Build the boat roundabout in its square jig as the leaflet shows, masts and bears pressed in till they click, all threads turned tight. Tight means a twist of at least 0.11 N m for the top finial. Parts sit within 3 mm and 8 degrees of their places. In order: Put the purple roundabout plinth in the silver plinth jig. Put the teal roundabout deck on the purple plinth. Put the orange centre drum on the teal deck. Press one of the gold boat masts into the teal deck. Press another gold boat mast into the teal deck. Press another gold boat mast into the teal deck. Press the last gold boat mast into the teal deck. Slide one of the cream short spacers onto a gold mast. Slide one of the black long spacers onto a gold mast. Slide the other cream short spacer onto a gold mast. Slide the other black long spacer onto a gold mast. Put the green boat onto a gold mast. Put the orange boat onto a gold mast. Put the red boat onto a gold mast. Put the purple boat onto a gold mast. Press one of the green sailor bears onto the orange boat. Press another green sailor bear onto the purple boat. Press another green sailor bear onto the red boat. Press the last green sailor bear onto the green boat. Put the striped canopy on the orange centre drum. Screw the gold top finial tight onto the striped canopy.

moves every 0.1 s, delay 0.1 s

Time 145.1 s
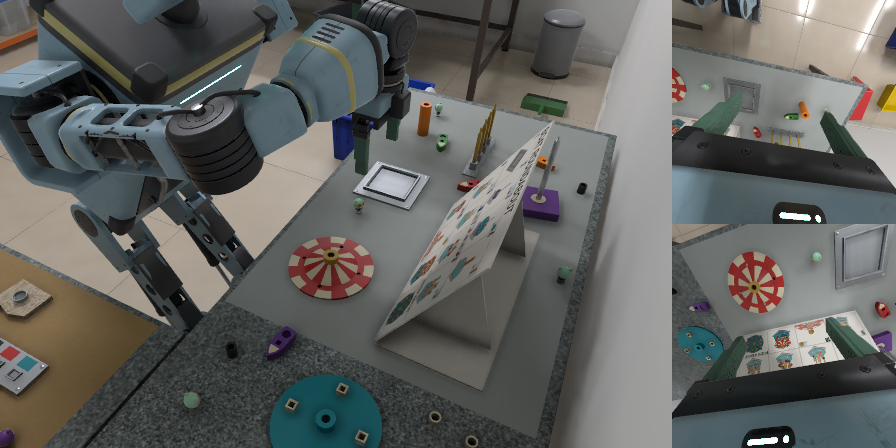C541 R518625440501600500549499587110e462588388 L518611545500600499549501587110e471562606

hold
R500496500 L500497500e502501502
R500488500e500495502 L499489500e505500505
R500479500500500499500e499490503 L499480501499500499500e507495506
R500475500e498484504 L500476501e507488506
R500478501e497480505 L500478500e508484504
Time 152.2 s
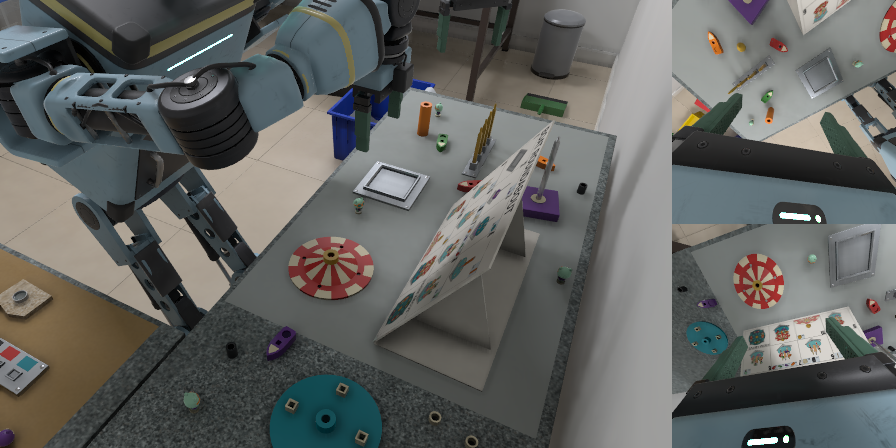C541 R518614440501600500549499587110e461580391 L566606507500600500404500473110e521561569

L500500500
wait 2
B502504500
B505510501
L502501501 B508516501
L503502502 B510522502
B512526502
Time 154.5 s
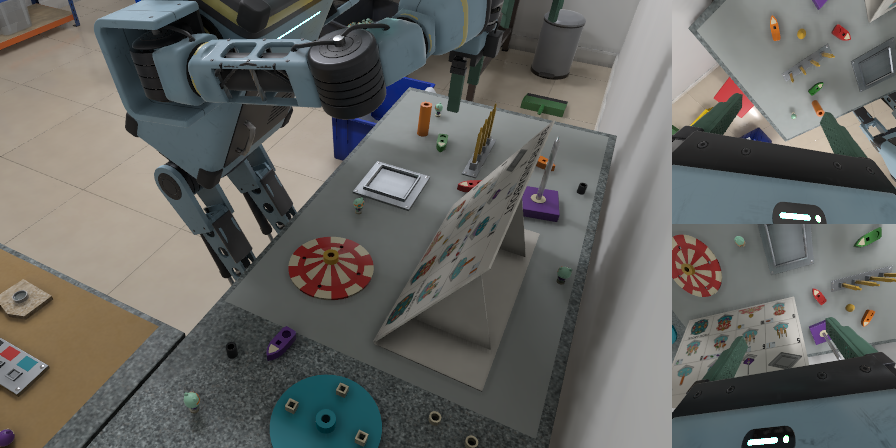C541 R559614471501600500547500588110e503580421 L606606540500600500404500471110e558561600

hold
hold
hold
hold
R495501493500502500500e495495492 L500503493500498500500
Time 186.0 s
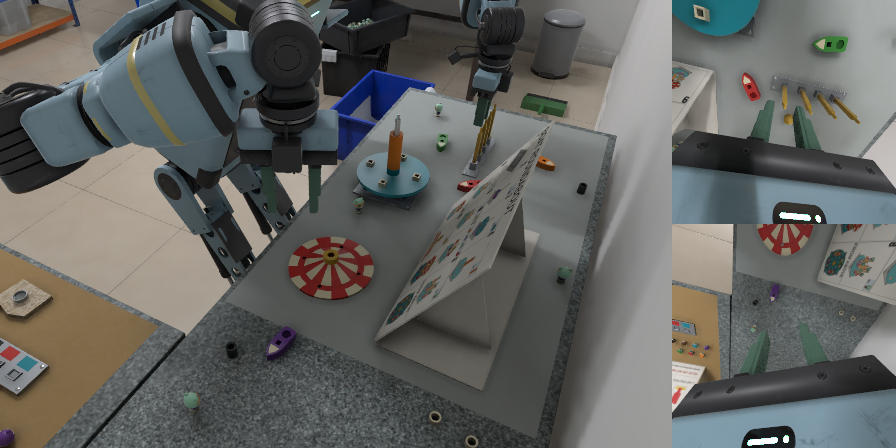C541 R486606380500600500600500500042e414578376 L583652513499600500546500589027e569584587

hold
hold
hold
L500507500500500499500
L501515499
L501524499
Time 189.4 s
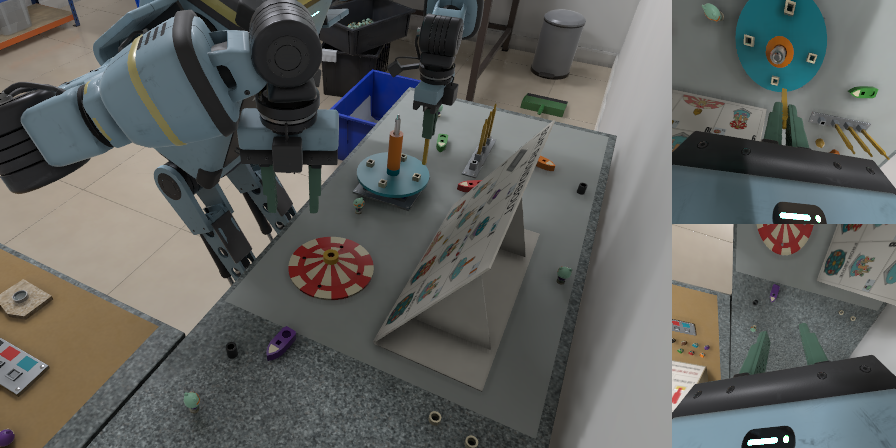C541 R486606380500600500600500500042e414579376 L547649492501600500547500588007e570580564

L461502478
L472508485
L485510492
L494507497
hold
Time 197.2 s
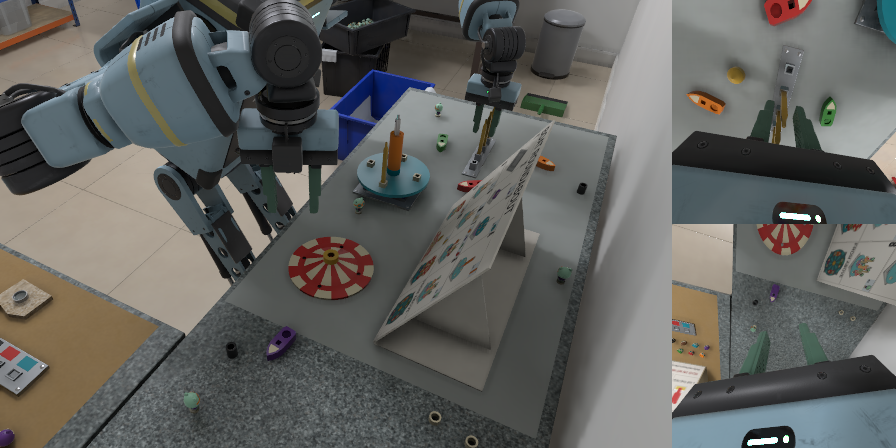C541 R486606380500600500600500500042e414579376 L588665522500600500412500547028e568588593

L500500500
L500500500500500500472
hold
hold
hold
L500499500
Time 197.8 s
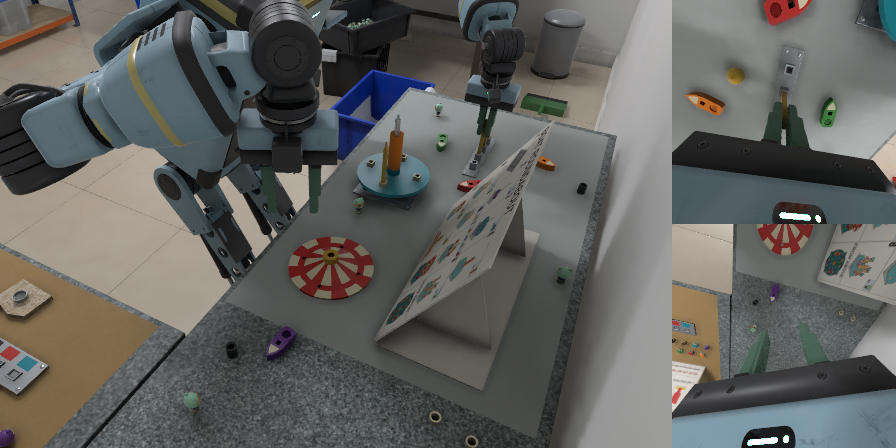C541 R486606380500600500600500500042e414579376 L589666522500600500412500547007e568588592

L500492500
L499485499e499490500
L496477497
L490474493
L476481483
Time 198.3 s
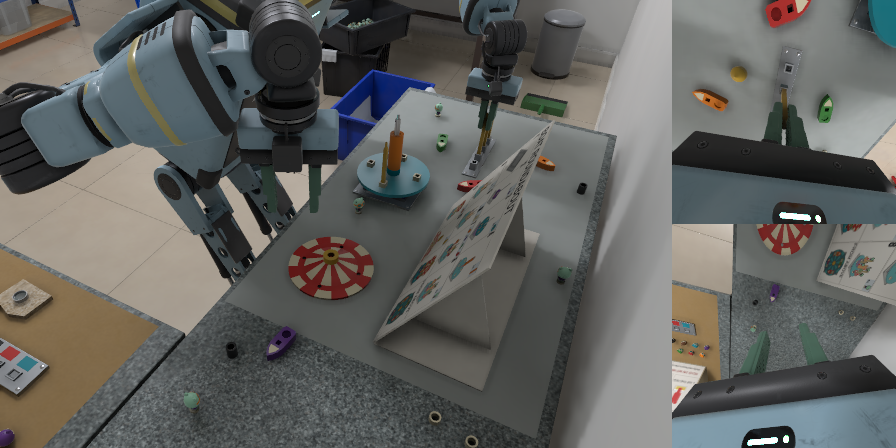C541 R486606380500600500600500500042e414579376 L588660521500600500412500547007e568585593

L463490474
L456496470
L456496470e505493472
L456496470e504491469
L456495471e503492468
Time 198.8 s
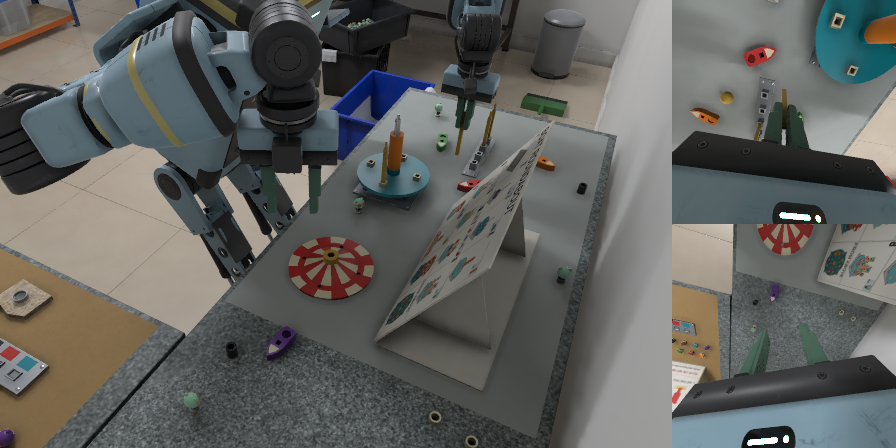C541 R486606380500600500600500500042e414579376 L569654508500600500412500547007e569581583

L459495472e502494467
L463498476e501496469
L473497481
L483497487
L491500495
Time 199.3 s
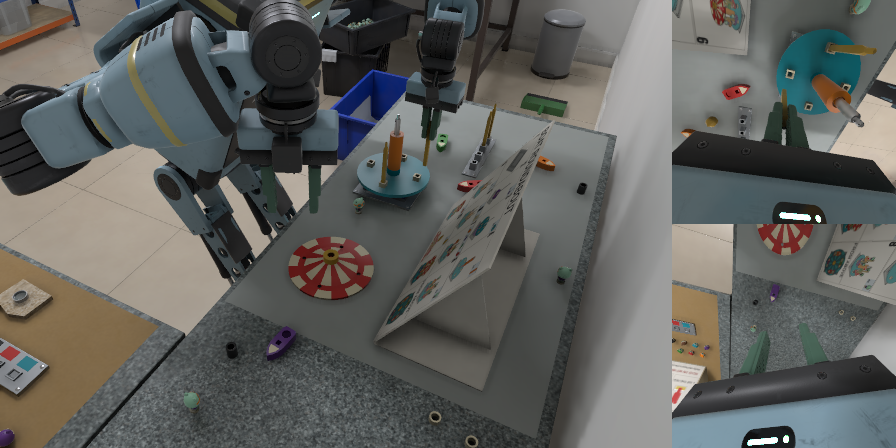C541 R486606380500600500600500500042e414579376 L549651495500600501412500547007e570578566

hold
hold
L501500500
hold
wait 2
L498501494
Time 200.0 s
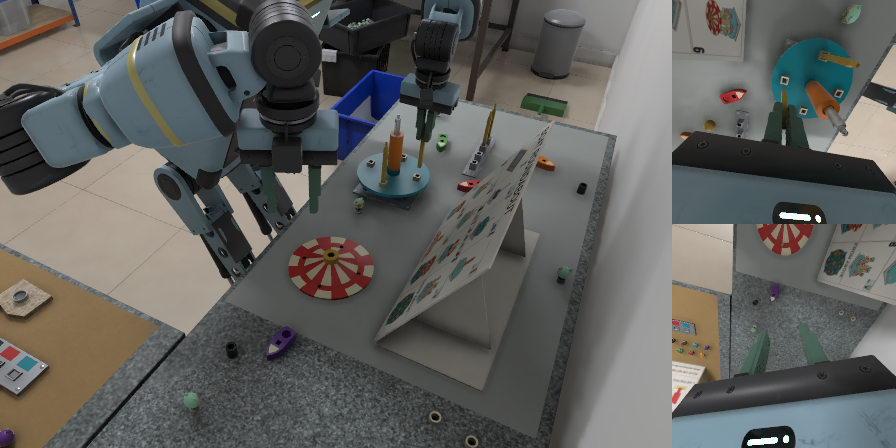C541 R486606380500600500600500500042e414579376 L547651493500600501412499547007e570578564

L496502489500501499500
L496505490
L498507494
L499509497
L500509499499500500500
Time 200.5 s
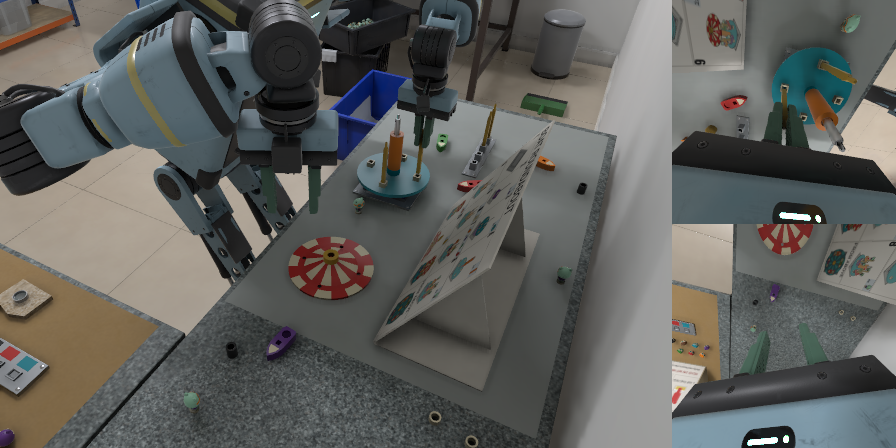C541 R486606380500600500600500500042e414579376 L546653490501600501412500548007e570579560

L500509500
L500508500
L500510500
L500510500
L500513501
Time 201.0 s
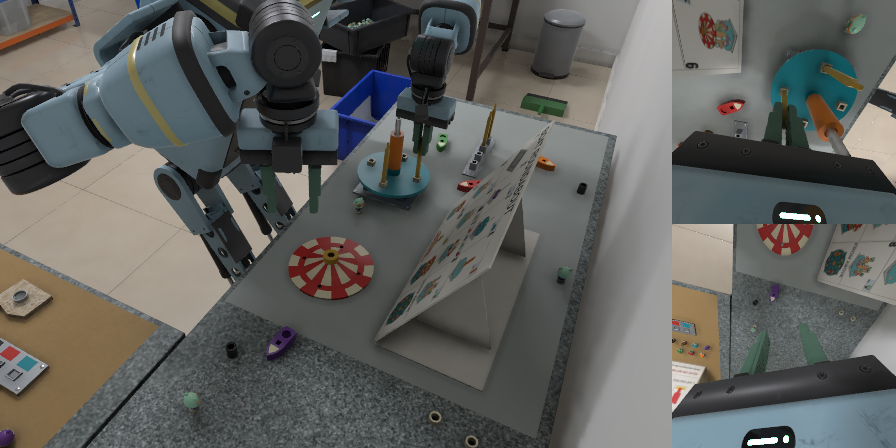C541 R486606380500600500600500500042e414579376 L546658489501600500412500548007e570581559

L500517501
L500517501
L500517501
hold
L500516501
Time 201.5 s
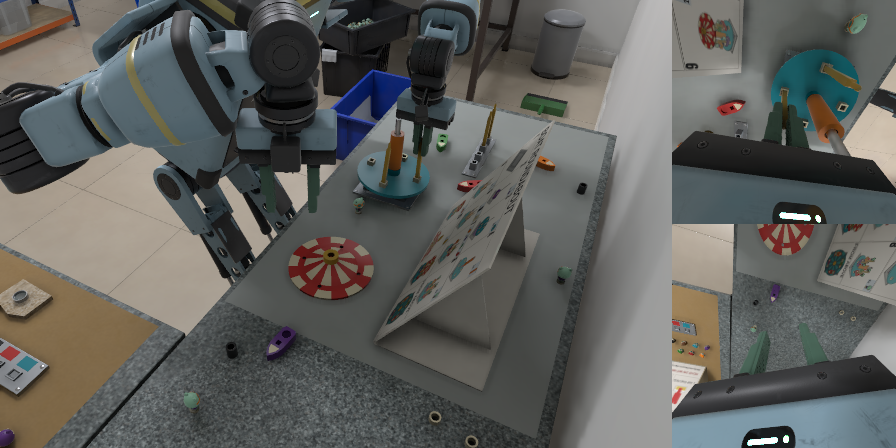C541 R486606380500600500600500500042e414579376 L546658489501600500412501548007e570582559

L500510501
L500504501e500499501
L500499501e499496500
L500495501e499495501
L500494501
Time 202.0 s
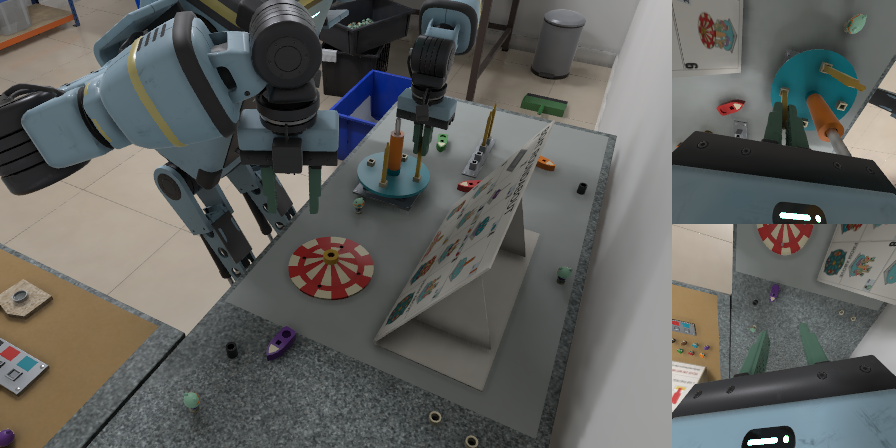C541 R486606380500600500600500500042e414579376 L546657489500600500412500548007e570581559

L500496500500500500500
hold
hold
hold
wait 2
L500502500
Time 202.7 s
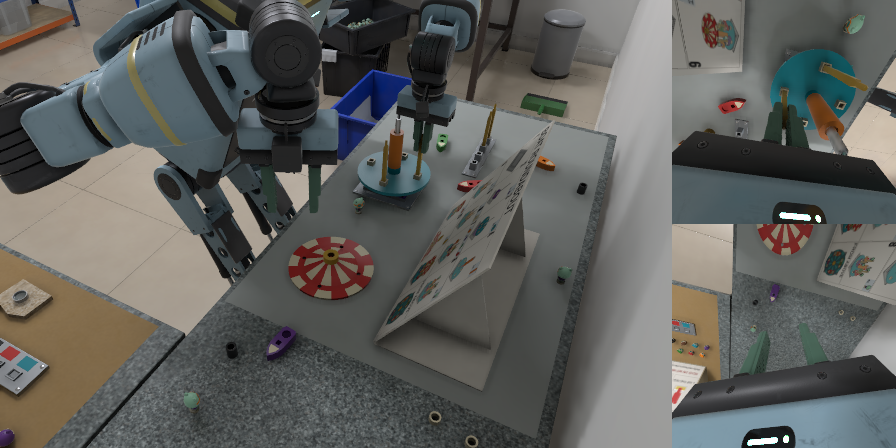C541 R486606380500600500600500500042e414579376 L546656490501600500412501547007e570580560

L500504500
hold
L500501500500500500513
hold
hold
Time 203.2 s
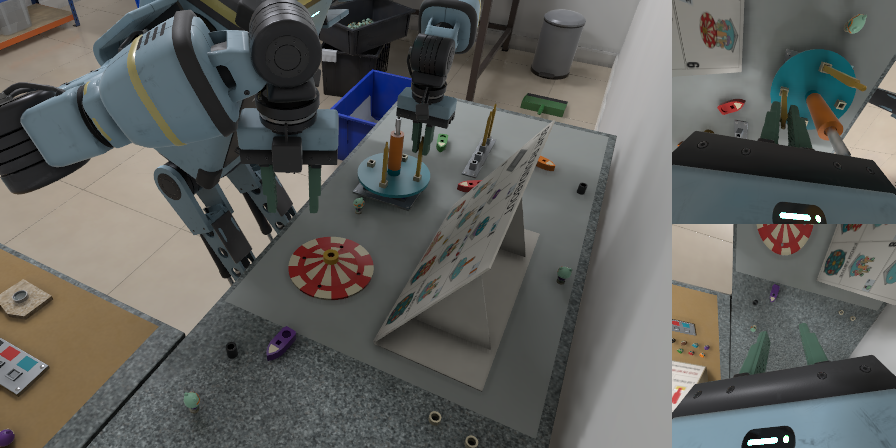C541 R486606380500600500600500500042e414579376 L546657490501600500412501547019e570581559

hold
L500499501
L500493500
L501484500
L504472503
L509465508
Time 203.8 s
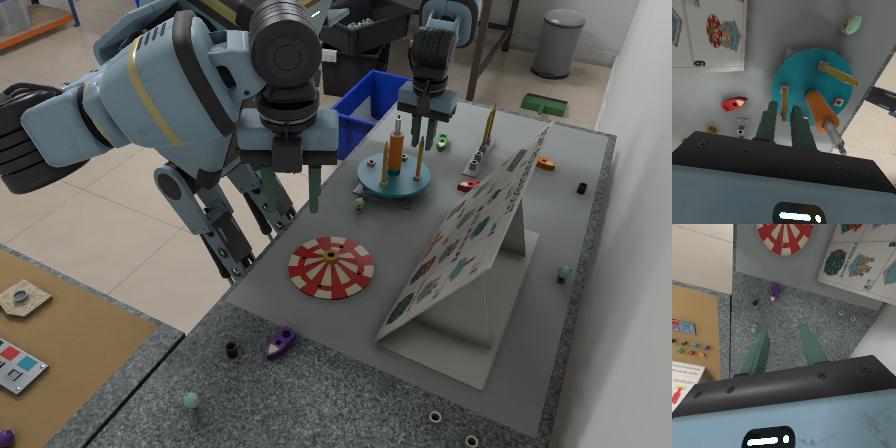C541 R486606380500600500600500500042e414579376 L546652490501600500412500548020e570579560

L521472519
L534485529500499501508e499495539
L541499535e498502541
L542508536
L541511536501500499500
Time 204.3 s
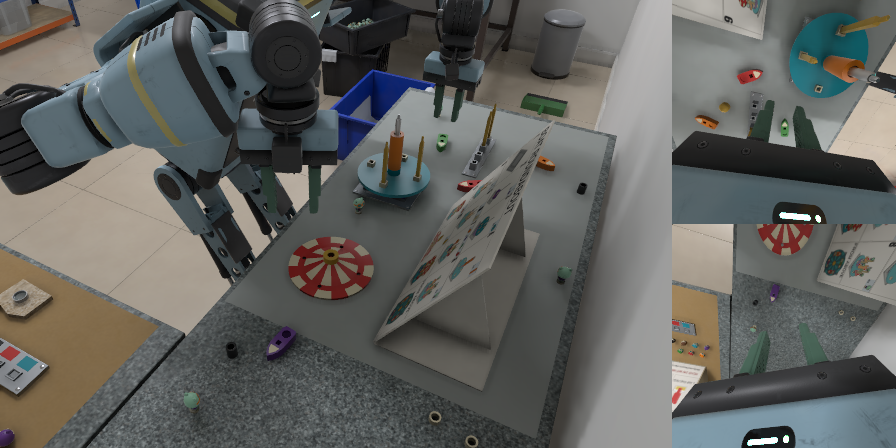C541 R486606380500600500600500500042e414579376 L561643503500600499412500547028e569575577

L541512536
L542511536
L541511536
L538511534e493506524
L534510530
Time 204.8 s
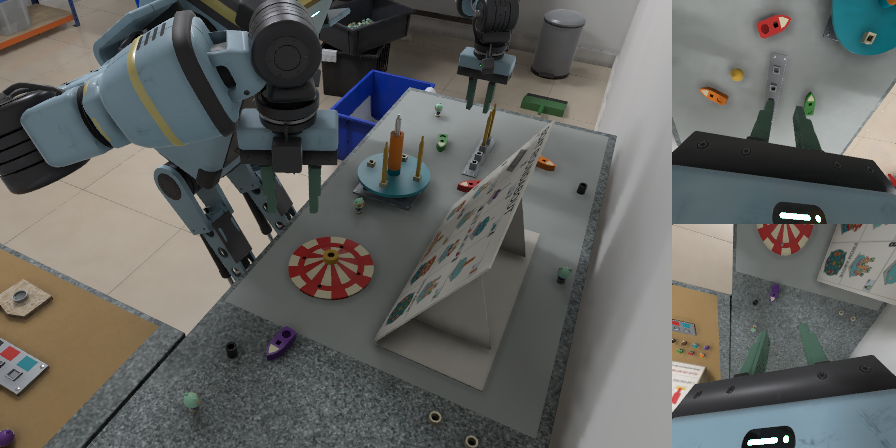C541 R486606380500600500600500500042e414579376 L583649522500600500412500547028e566581595

L526506522
L517504514
L508502507
L503501502
hold
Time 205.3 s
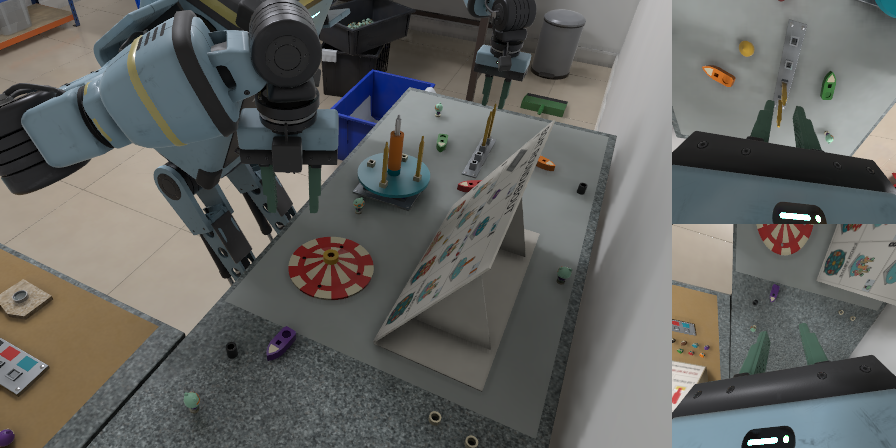C541 R486606380500600500600500500042e414579376 L594652531500600500412500547028e564584601

hold
hold
L499508500500499501500
L499516500
L500525500
L500528500
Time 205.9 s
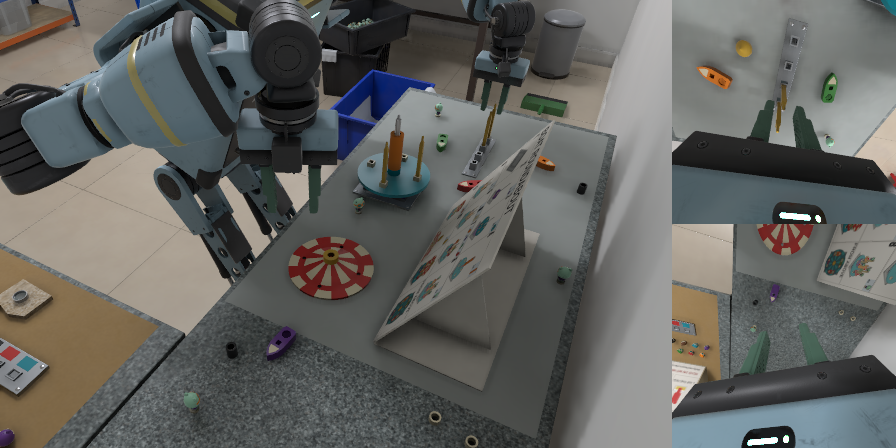C541 R486606380500600500600500500042e414579376 L593656531500600500411500546028e565585601

L500524500
L500516500
L500508500
hold
hold
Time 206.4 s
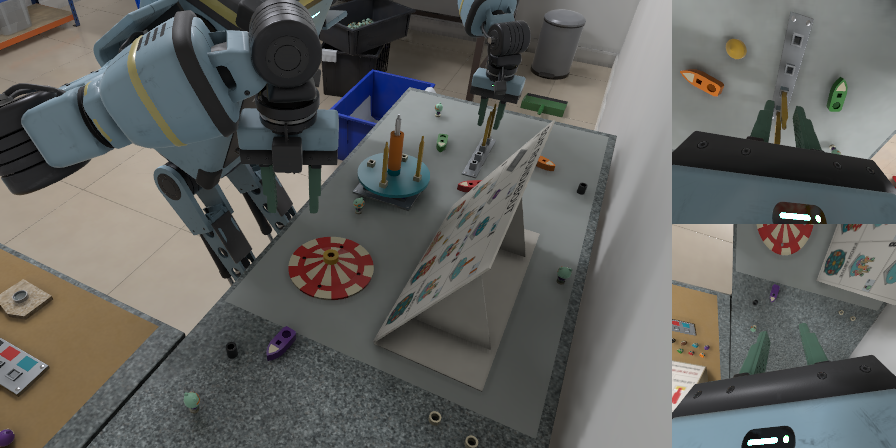C541 R486606380500600500600500500042e414579376 L594665531500600500411500546028e566589599

L499500500500500500472
hold
L500500500
hold
L500499500
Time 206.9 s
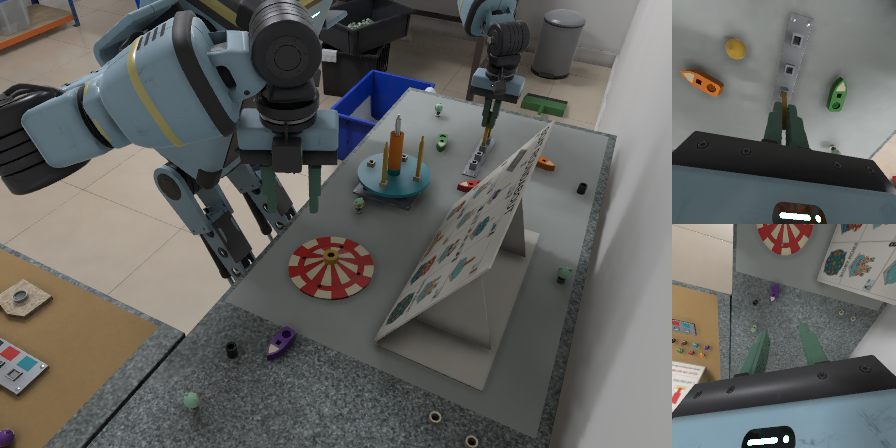C541 R486606380500600500600500500042e414579376 L593665531500600500411500546007e566589599

L500493500
L500486499e499491501
L498478499
L494474497
L479481492
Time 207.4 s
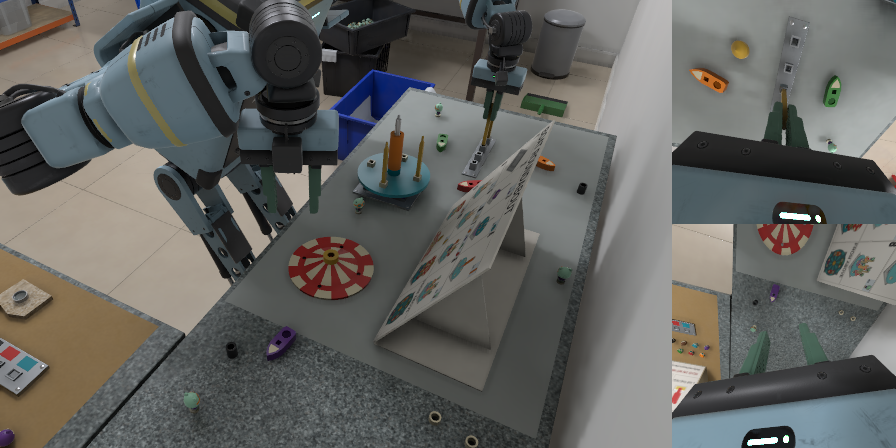C541 R486606380500600500600500500042e414579376 L593658530500600500411500546007e565586600

L462490487
L454495484
L453496483e502493494
L454496483e503492490
L454496483e505494486
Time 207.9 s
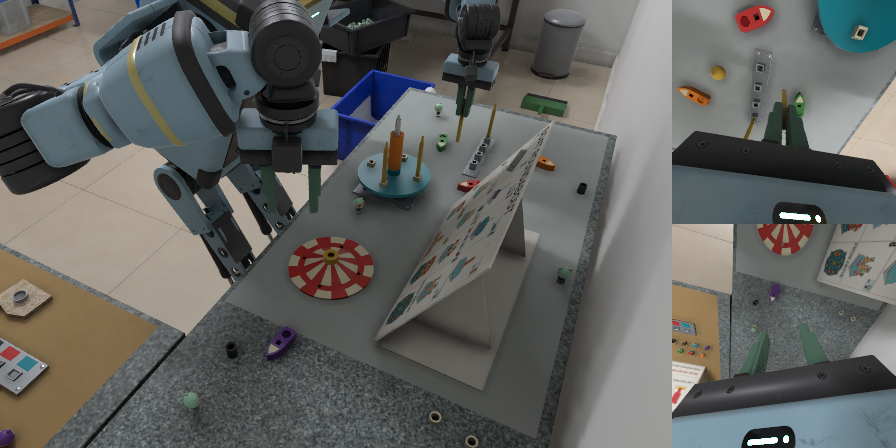C541 R486606380500600500600500500042e414579376 L572653523500600500411500546007e565583599

L453497483e506494481
L453497484500501501500
L459493484
L463499488
L473498490
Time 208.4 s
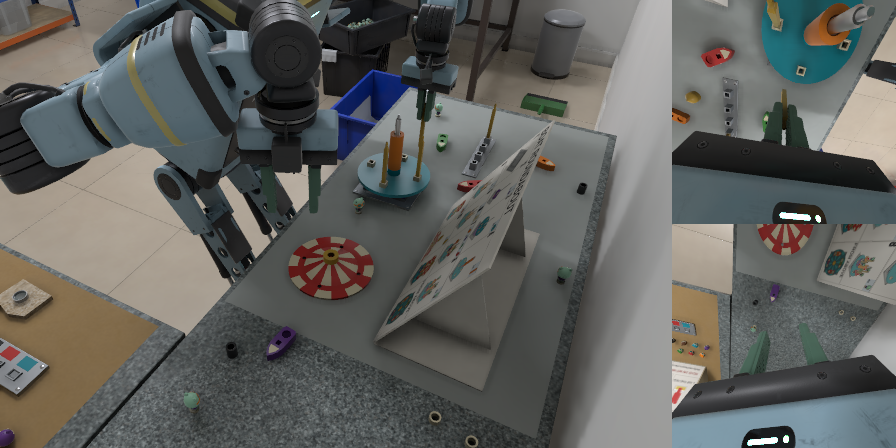C541 R486606380500600500600500500042e414579376 L548652515500600500412500547007e568580588

L482498493
L491499497
hold
hold
hold
hold
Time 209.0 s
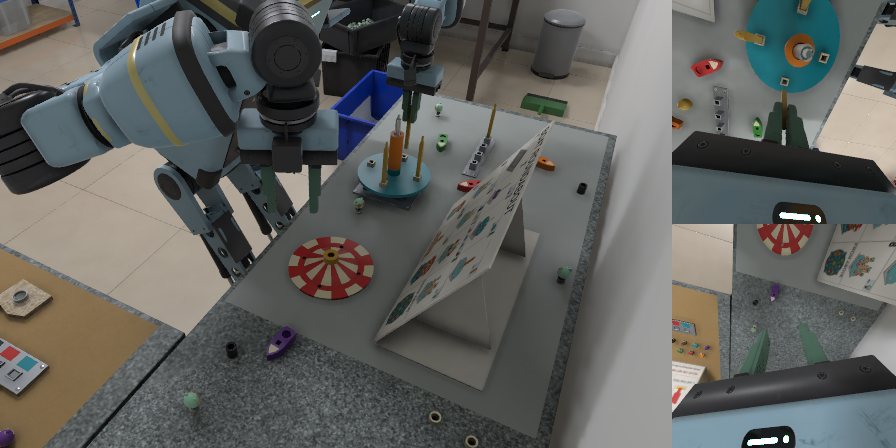C541 R486606380500600500600500500042e414579376 L541651512499600500412499547007e569579582

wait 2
L498501495
L495503490500501499500
L495506490
L498508494e502501493
L500509498e501500497
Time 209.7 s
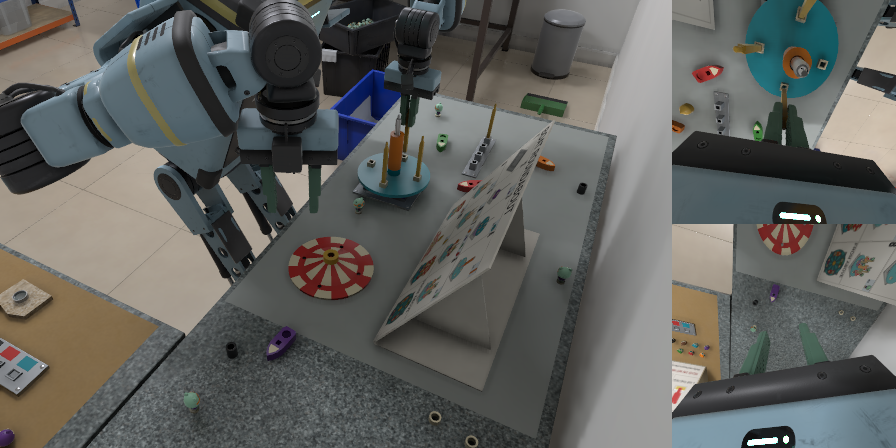C541 R486606380500600500600500500042e414579376 L540652509500600500412500548007e570580578

L500509500e501503498
L500508500
L499509501
L500508500
L500511500
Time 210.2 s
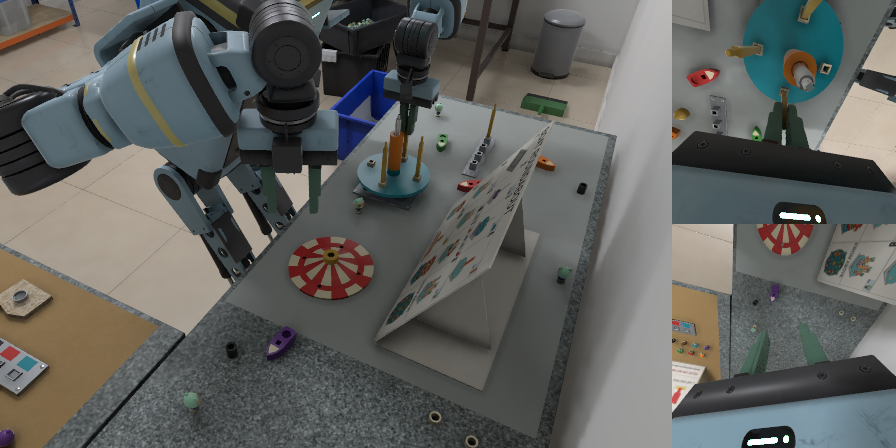C541 R486606380500600500600500500042e414579376 L540657509500600500412500547007e570581577

L500513500
L500517500
hold
hold
hold
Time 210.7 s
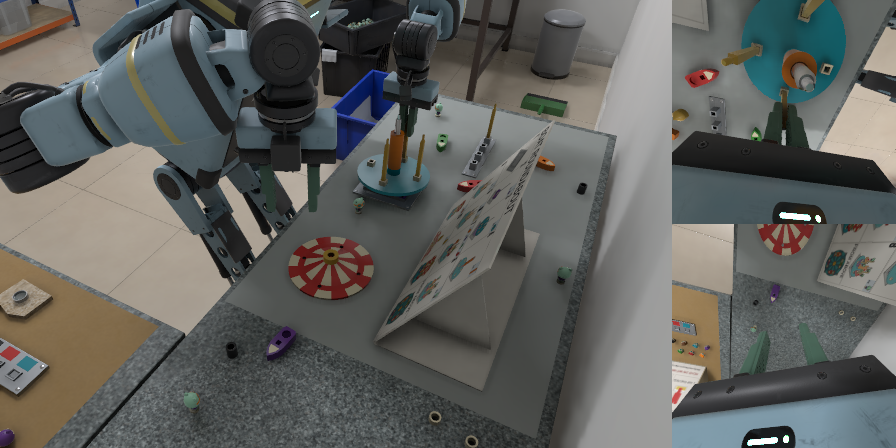C541 R486606381500600500600500500042e414579376 L540658509501600499412501548007e570582577

hold
L500510499
L500503499
L499499499
L499495499
L499494500
